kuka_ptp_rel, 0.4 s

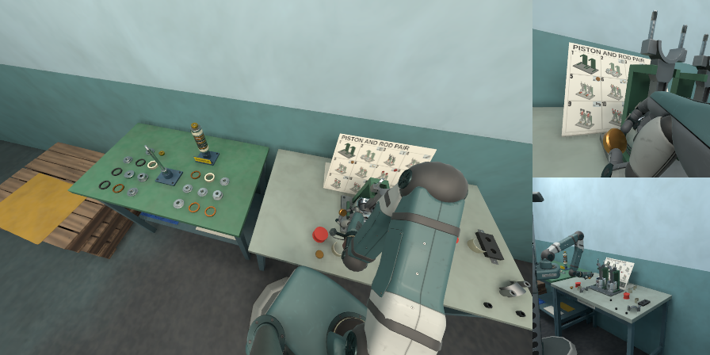R joints -17 56 143 -87 39, 467 163 95, 44 54 -72, 90 -25 36, 17, tips 17 24 107, 17 68 108, 6 44 63. Torso joints 701. Base. Head 40 55. Camera -5 220 841, 44 37 -82, 64 -77 0

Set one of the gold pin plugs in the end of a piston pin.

PTP_REL {A1 13.75, A2 11.10, A3 -2.85, A4 -16.09, A5 19.63}
GRIP(1.5)
